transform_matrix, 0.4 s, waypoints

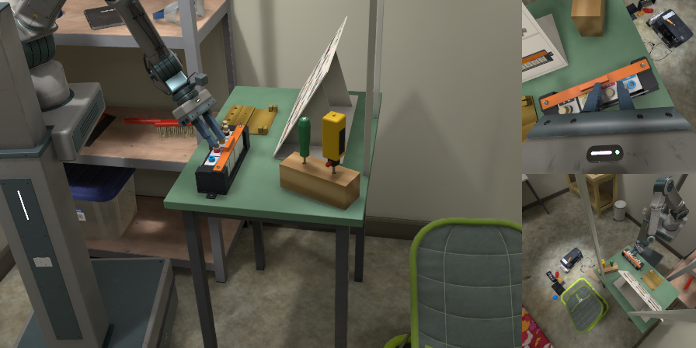R -57 -482 106, -28 -53 -80, -88 47 0, 26. Base. Camera -1382 -698 856, 84 7 -54, 4 -100 -6
matrix: -0.376 -0.883 -0.282 -0.057 -0.706 0.470 -0.530 -0.482 0.600 0.000 -0.800 0.106; gripper: 0.026
base: 0.000 0.000 0.000

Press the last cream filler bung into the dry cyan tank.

matrix: -0.291 -0.932 -0.215 -0.002 -0.752 0.362 -0.550 -0.482 0.591 0.002 -0.807 0.132
